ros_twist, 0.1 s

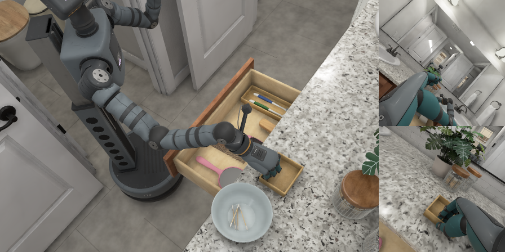R 568 -480 229, 18 5 -98, 80 -59 12, 0, tips 16 40 125, 21 55 126, 4 53 125, -12 50 122, -28 51 110. L 351 80 525, -22 -97 4, -94 20 -28, 96, tips 15 12 123, 21 -106 124, 4 -106 125, -13 -107 122, -28 -104 102. Camera 396 -881 1158, -5 54 -84, 98 -11 -14

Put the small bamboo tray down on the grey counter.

right_twist: {linear: {x: 0.000, y: -0.001, z: 0.010}, angular: {x: 0.00, y: 0.00, z: 0.00}}
right_gripper: {position: 0.000}
right_thumb: {thumb_x: 0.000, thumb_y: 0.000, thumb_z: 0.000}
right_index: {index_x: -0.004, index_y: 0.021, index_z: 0.000}
right_middle: {middle_x: 0.002, middle_y: 0.021, middle_z: 0.001}
right_ring: {ring_x: 0.001, ring_y: 0.022, ring_z: 0.000}
right_little: {little_x: -0.001, little_y: 0.010, little_z: 0.000}
left_twist: {linear: {x: 0.000, y: 0.000, z: 0.000}, angular: {x: 0.00, y: 0.00, z: 0.00}}
left_gripper: {position: 0.096}
left_thumb: {thumb_x: 0.000, thumb_y: 0.000, thumb_z: 0.000}
left_index: {index_x: 0.000, index_y: 0.000, index_z: 0.000}
left_middle: {middle_x: 0.000, middle_y: 0.000, middle_z: 0.000}
left_ring: {ring_x: 0.000, ring_y: 0.000, ring_z: 0.000}
left_little: {little_x: 0.000, little_y: 0.000, little_z: 0.000}
